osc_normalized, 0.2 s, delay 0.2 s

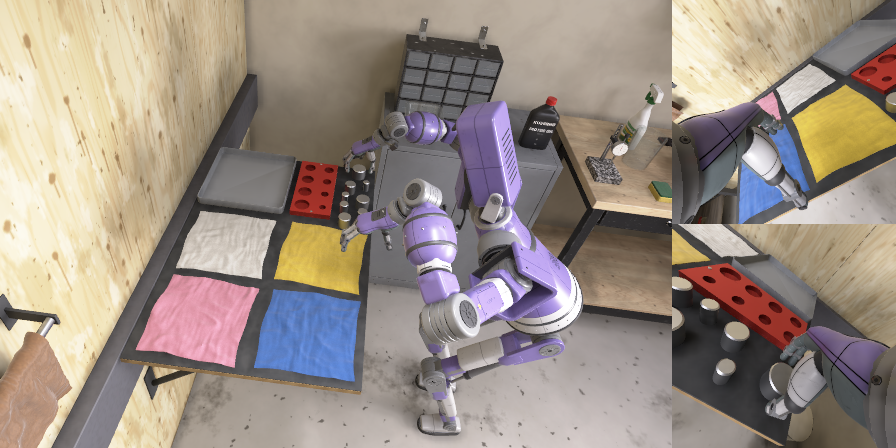R 484 -401 936, 0 0 -100, 100 0 0, 68, tips 15 5 124, 24 88 126, 6 88 125, -10 40 66. L 455 140 1096, 0 0 -100, -100 0 0, 96, tips 15 12 123, 21 -106 124, 4 -106 125, -13 -107 122. Base. Camera 543 1015 1980, 0 -73 -69, -99 -9 9

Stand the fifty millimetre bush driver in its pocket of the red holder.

[0.000, 0.001, 0.003, 0.000, 0.000, 0.000, -0.42, 0.000, 0.000, 0.000, 0.000, 0.000, 0.000, 0.000, 0.000, 0.000, 0.000, 0.000, 0.000, 0.000, 0.000, 0.000, 0.000, 0.000, 0.000, -1.00, 0.000, 0.000, 0.000, 0.000, 0.000, 0.000, 0.000, 0.000, 0.000, 0.000, 0.000, 0.000, 0.000, 0.000, 0.000]
